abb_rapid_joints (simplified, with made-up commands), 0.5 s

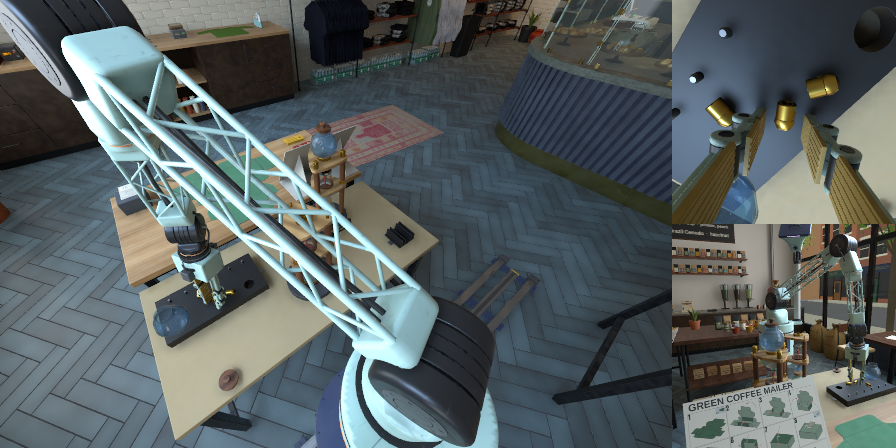R joints -19 57 114 45 16 32, 640 283 784, -11 17 -98, -84 -54 0, 45. Torso joints 234. Base. Camera 43 163 1661, 53 -40 -75, -60 -80 0
MoveAbsJ [-19.2,57.4,114.1,45.4,16.1,32.2], v10, fine, tool0;
g_MoveTo 45.4;
Set_torso [234.0];
Set_base [0.0,0.0,0.0];

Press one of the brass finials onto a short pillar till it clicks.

MoveAbsJ [-19.2,57.4,114.1,45.3,16.1,32.3], v10, fine, tool0;
g_MoveTo 0.0;
Set_base [0.0,-0.1,0.0];
